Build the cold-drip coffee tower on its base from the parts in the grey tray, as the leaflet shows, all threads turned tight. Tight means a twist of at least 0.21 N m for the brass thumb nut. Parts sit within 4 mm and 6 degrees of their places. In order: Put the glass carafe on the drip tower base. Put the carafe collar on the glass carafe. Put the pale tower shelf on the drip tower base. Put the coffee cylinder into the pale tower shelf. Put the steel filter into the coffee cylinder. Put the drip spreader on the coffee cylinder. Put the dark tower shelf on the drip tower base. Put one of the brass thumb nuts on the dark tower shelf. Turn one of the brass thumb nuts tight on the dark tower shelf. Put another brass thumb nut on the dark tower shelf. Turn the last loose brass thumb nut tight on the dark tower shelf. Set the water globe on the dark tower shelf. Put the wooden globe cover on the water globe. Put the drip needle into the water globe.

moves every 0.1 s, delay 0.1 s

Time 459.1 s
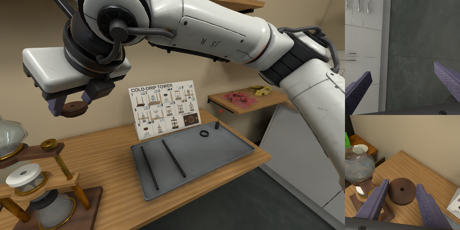C530 R439533318432562539549500587055e554508317 L549697142585550517459582460128e469592142 E476530

R459481470500489501500
R461484471500490501500
R468492477501493501500
R477499484
R489501493500499501500
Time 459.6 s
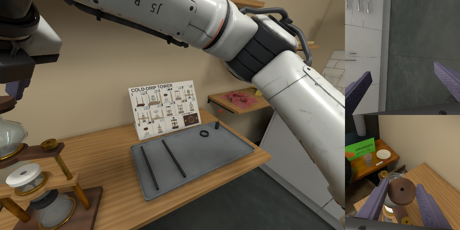C530 R420525303426562526534500594055e535505312 L549697143585550517459582460128e469592142 E476530

R497501498
hold
hold
R490502502
R482504505
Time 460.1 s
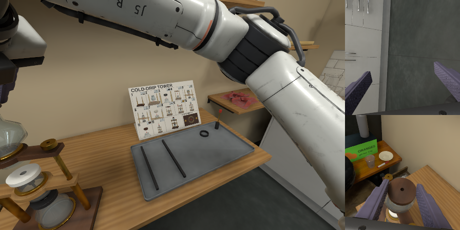C530 R415525301425561525532500595055e532505311 L549697143585551517459582460128e469592142 E476530

R484507504500500501500
R492509502
R498510501
R500510500
hold
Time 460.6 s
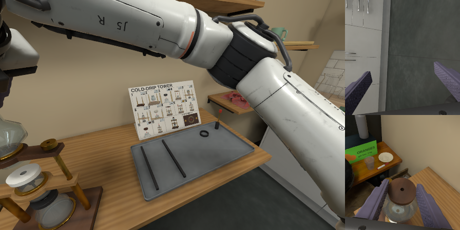C530 R409528302425561525532501595055e528508310 L549697143585551517459582459128e469592142 E476530

hold
hold
R500501500500500500517
hold
hold
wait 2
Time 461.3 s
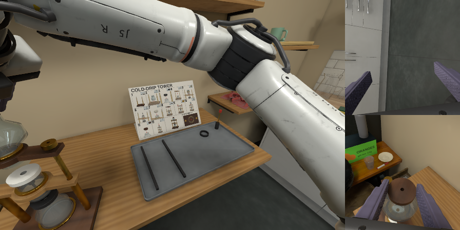C530 R409530302425561525532500595055e528508311 L549697143585551517459582460128e469592142 E476530

hold
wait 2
R507489498
R515479496
R519481499
R521491506
